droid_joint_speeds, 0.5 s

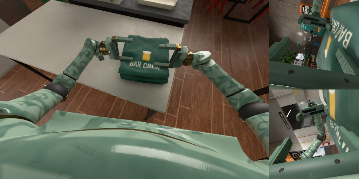R joints 48 38 -50 87 -56 65 -18, 505 -63 138, -1 100 -1, 1 -1 -100, 109. L joints 39 27 -27 82 147 -82 32, 525 83 137, 2 -100 1, 1 -1 -100, 109. Torso joints 275. Base. Head 8 66. Camera 150 8 487, 40 6 -91, 14 -99 0

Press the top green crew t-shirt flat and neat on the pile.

[-0.01, -0.02, -0.01, -0.05, 0.00, 0.02, -0.05, 0.00, -0.01, -0.02, 0.00, -0.06, 0.01, -0.03, -0.04, 0.00, -0.001, 0.000, 0.000, 0.000, 0.00, 0.00]
